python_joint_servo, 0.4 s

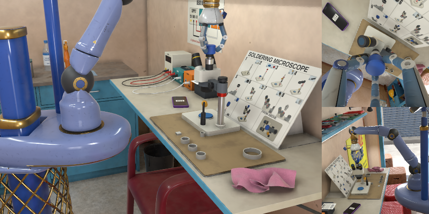R joints -25 24 -9 65 4 91 85, 526 163 306, 1 0 -100, 38 -93 0, 39, tips 0 -27 146, 24 14 146, -24 13 146. Torso joints 541. Base. Camera 397 -1118 507, -4 95 -32, 100 4 -1
arm.servo_j([-0.432, 0.415, -0.152, 1.141, 0.064, 1.582, 1.480])
arm.gripper.move(0.039)
arm.move_thumb(0.000, -0.027, 0.146)
arm.move_index(0.024, 0.014, 0.146)
arm.move_middle(-0.024, 0.013, 0.146)
torso.move(0.541)
base.move(0.000, 0.000, 0.000)

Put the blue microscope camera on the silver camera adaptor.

arm.servo_j([-0.433, 0.410, -0.152, 1.172, 0.064, 1.555, 1.478])
arm.gripper.move(0.024)
arm.move_thumb(0.000, -0.021, 0.144)
arm.move_index(0.015, 0.009, 0.142)
arm.move_middle(-0.015, 0.009, 0.142)
